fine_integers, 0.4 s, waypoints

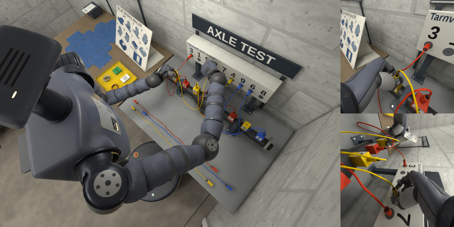R 657 136 229, 66 25 -71, -34 94 1, 12, tips 15 28 124, 16 66 125, 6 44 74, -10 40 66, -21 39 60. L 501 294 138, 63 -16 -76, -28 -96 -3, 0, tips 23 -42 124, 17 -53 126, 6 -45 62, -10 -43 56, -22 -42 51. Base. Camera 270 -334 1027, 7 42 -91, 88 -46 -14
65670,13609,22866,-4059,23339,1843,1155,1550,2797,12376,1553,6554,12495,603,4350,7442,-984,4009,6587,-2098,3878,5975,50138,29392,13819,28560,-4247,10536,0,2320,-4203,12364,1750,-5273,12581,608,-4494,6239,-1008,-4336,5570,-2190,-4179,5100,0,0,0

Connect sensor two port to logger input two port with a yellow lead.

65438,13812,22924,-4065,23332,1825,1166,1544,2776,12379,1538,6537,12489,597,4361,7468,-990,4031,6569,-2070,3866,5981,49351,29519,12880,28616,-4155,10283,58,1611,-5238,11986,1888,-3922,12105,608,-4495,6278,-1038,-4281,5585,-2131,-4106,5134,0,0,0
